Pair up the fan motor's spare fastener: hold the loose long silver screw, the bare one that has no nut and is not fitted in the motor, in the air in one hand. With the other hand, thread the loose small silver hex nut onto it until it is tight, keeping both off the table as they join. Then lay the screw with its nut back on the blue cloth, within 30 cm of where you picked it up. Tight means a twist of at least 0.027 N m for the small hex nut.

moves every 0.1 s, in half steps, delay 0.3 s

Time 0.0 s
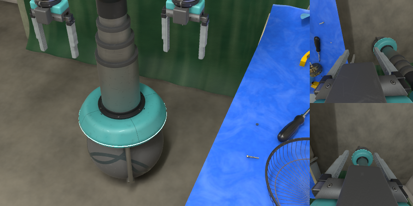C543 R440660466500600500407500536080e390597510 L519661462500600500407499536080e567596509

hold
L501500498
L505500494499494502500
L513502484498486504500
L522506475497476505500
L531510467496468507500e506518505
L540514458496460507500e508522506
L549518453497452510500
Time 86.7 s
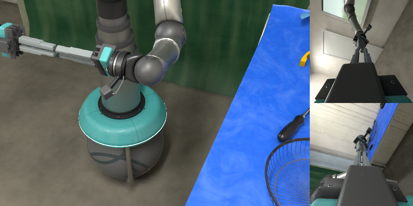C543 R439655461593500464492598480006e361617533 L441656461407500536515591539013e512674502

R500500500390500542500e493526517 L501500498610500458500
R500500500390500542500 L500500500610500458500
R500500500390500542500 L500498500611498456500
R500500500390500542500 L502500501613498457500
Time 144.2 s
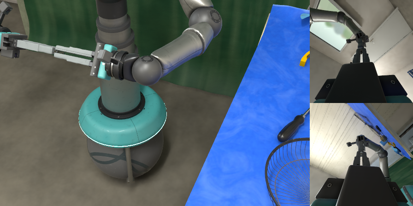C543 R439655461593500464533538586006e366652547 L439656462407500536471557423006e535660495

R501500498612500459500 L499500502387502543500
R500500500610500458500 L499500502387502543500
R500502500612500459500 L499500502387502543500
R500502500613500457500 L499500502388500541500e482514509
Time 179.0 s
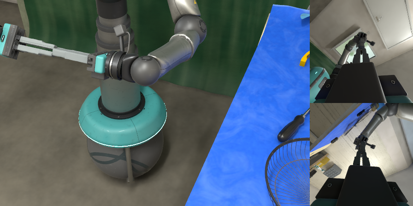C543 R439655460593500464522421557006e361642545 L439656462407500536472436429006e525668499

R501500498611500456500 L497500501387502543500
R501500498613500457500 L498500499387502543500
R502500501612500459500 L499500502390500542500
R500500500612500459500 L499500502390500542500
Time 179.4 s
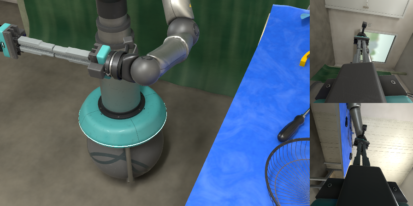C543 R439655460593499464492402480006e360636542 L439656462407500536500400501006e520671500

R501500498612500459500 L499500502387500543500
R501500498610500458500 L498500499387500543500
R501500498610500458500 L498500499388502541500
R500500500610500458500e504464479 L499500502388502541500
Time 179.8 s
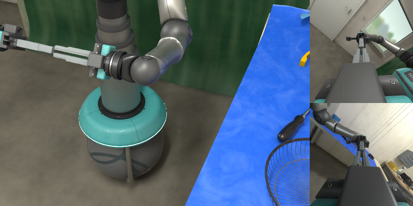C543 R439655460593500464468454417006e359630540 L439656462407500536528436572006e515673502

R501500498612500459500 L500500500389500544500
R501500498612500459500 L500500500389500544500
R500500500610500458500 L497500501389500544500
R500500500611500456500 L497500501387500543500
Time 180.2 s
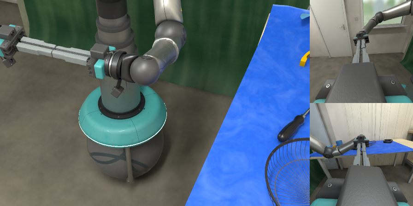C543 R439655460593500464466538414006e359623536 L439656461407500536536518592006e511674502

R502500501604500460500 L499500502396500538500
R503500499565500475500 L500500500433500524500
R501500498525500491500
hold
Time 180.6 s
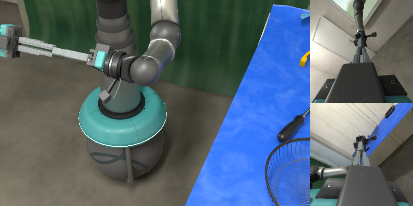C543 R439655460593500464489595470006e361618533 L439656462407500536519585548006e508675503

hold
R502500501525500491500 L499500502475502509500
R502500501550500481500e501498498 L499500502450502519500
R500500500559500477500 L500500500440500525500e499498502
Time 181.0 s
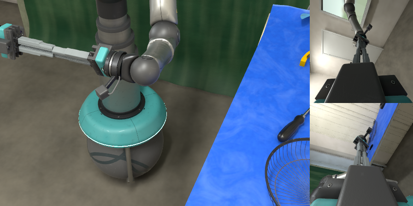C543 R439655460593500464493598481006e361617533 L439656461407500536515591539006e508675503

R500500500556500480500 L498500499443500522500
R501500498536500487500 L500500500463500515500
L500502500487500504500
hold
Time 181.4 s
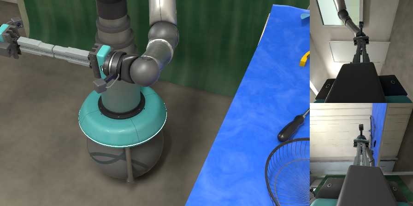C543 R439655460593500464507598519006e362615532 L439656462407500536500600500006e507674503

hold
R500500500523500491500 L500500500495500502500
R500500500546500481500 L500500500491500504500
R502500501556500480500 L500500500488500505500
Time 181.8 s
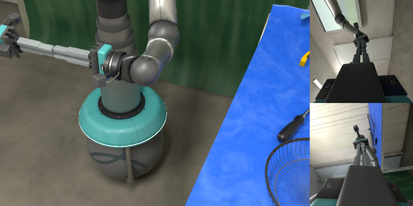C543 R439655460593500464509596525006e362615531 L439656462407500536498600495006e507674503

R500500500553500480500 L500500500488500505500
R500500500533500488500 L500500500492500503500
hold
hold
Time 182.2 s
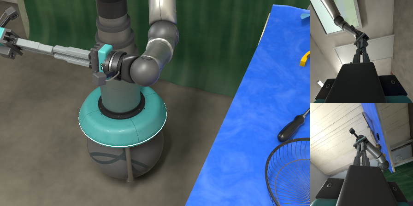C543 R439655460593500464522579557006e363613530 L439656462407500536495599487006e507674503

hold
L500500500500500500518
hold
hold
hold
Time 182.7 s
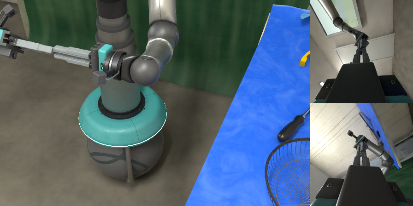C543 R439655460593500464523576561006e363612530 L439656461407500536494599486006e507674503

hold
hold
L504500497
L513500496
L520500492504500497500
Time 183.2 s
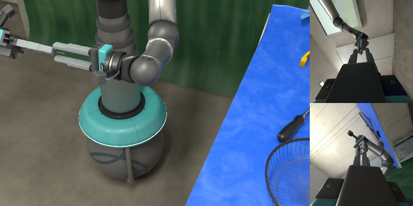C543 R439655460593500464523576561006e363612530 L439656462407500536494599486024e507674503

R502500501499500502500 L519500494511500492500
R500500500497500505500 L514500494526500484500
R500500500494500508500 L513500496542498475500
R500500500493500510500 L509500496561496464500
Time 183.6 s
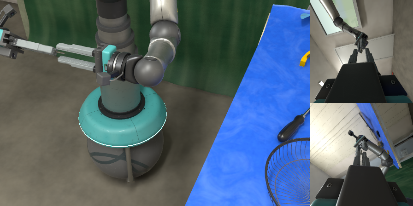C543 R439655460593500464523576561006e363612530 L442656460407501536497599489024e509674502

R500500500491500513500 L505500498576492454500
R500500500488498519500 L503502499586490448500
R502500501484498521500 L503502499589486447500
R503500499483496525500 L503502499590480448500
